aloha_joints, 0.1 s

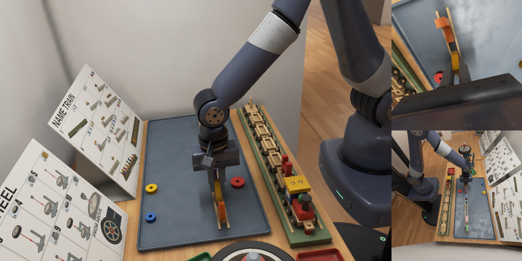R joints -6 37 97 0 46 94, 477 42 53, 1 0 -100, 100 4 1, 13. Torso joints 448. Base. Camera 518 661 601, -1 -85 -52, -99 7 -10
[-0.103, 0.647, 1.691, -0.007, 0.796, 1.641, 0.12, 0.448, 0.000, 0.000, 0.000]

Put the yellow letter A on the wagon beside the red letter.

[-0.102, 0.635, 1.689, -0.007, 0.810, 1.640, 0.06, 0.448, 0.000, 0.000, 0.000]
